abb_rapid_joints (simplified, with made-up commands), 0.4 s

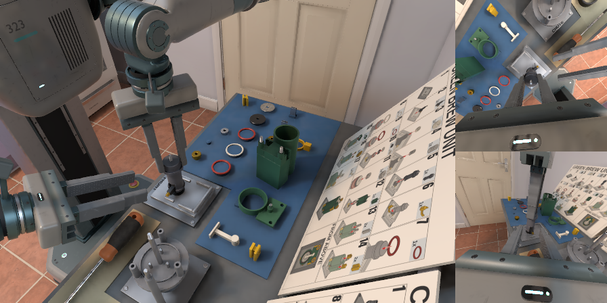R joints 80 79 -104 141 -108 7 -2, 452 -154 86, 39 85 -34, 91 -42 0, 46. L joints 97 7 -87 105 -82 91 -119, 485 -78 101, 0 0 -100, -60 -80 0, 34. Torso joints 620. Camera 808 -386 538, -38 61 -70, 87 49 -4
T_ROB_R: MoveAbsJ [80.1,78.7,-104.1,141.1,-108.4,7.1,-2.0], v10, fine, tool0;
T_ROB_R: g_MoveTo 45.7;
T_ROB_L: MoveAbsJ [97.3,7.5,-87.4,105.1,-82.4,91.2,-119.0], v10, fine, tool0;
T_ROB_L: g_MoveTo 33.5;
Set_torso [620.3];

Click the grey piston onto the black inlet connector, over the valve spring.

T_ROB_R: MoveAbsJ [80.8,78.5,-104.9,140.6,-107.0,6.7,-3.3], v10, fine, tool0;
T_ROB_L: MoveAbsJ [95.4,7.2,-88.9,104.8,-84.3,90.2,-119.2], v30, fine, tool0;
T_ROB_L: g_MoveTo 23.7;
Set_torso [619.5];
